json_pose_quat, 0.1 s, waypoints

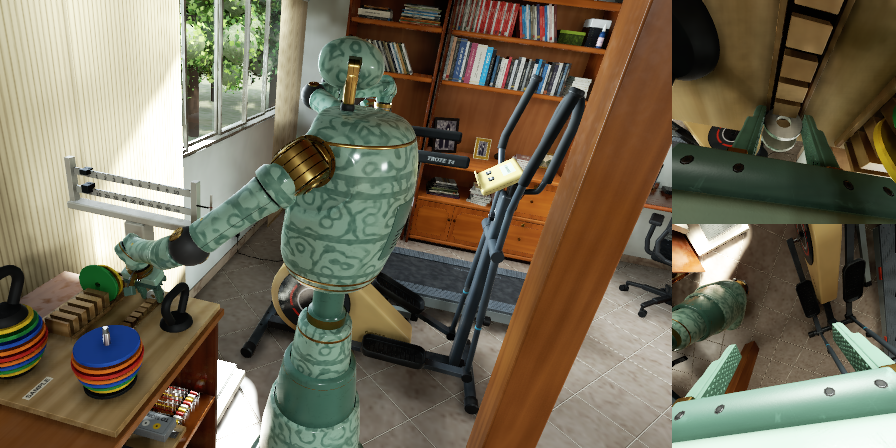R 84 -598 465, 0 0 -100, 0 -100 0, 110. L 496 210 43, 5 -33 -94, 99 15 0, 43. Base. Camera -352 1074 853, 29 -87 -41, -92 -37 12
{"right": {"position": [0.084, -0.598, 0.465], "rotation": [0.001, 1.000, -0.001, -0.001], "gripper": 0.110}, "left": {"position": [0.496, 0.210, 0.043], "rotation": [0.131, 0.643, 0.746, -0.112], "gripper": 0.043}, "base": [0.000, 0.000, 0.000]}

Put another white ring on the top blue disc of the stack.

{"right": {"position": [0.085, -0.598, 0.465], "rotation": [0.001, 1.000, -0.001, 0.000]}, "left": {"position": [0.492, 0.219, 0.093], "rotation": [0.117, 0.672, 0.728, -0.072], "gripper": 0.033}, "base": [0.000, 0.001, 0.000]}
